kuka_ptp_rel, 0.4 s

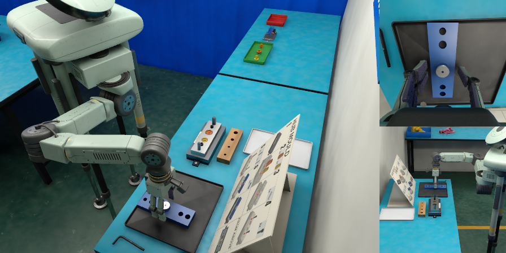R joints 72 102 -80 110 -75 95 18, 665 -119 839, 0 0 -100, -38 93 0, 69. Torso joints 543. Base. Camera 1137 -389 1620, -59 48 -65, 66 75 -4

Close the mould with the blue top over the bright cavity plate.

PTP_REL {A1 0.10, A2 -0.43, A3 -0.56, A4 0.36, A5 -0.59, A6 -0.45, A7 0.09}
